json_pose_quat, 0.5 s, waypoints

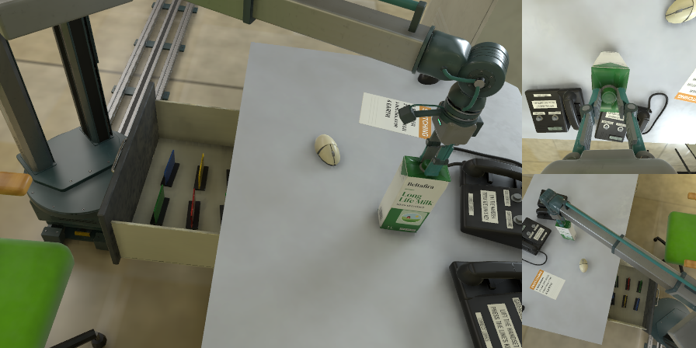R 1029 351 582, 1 0 -100, -74 67 0, 26. Base. Camera 1191 -357 1211, -43 50 -76, 68 73 10
{"arm": {"position": [1.029, 0.351, 0.582], "rotation": [0.002, -0.406, 0.914, -0.001], "gripper": 0.026}, "base": [0.000, 0.000, 0.000]}

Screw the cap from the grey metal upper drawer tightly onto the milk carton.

{"arm": {"position": [1.028, 0.350, 0.578], "rotation": [0.002, -0.403, 0.915, -0.002], "gripper": 0.042}}
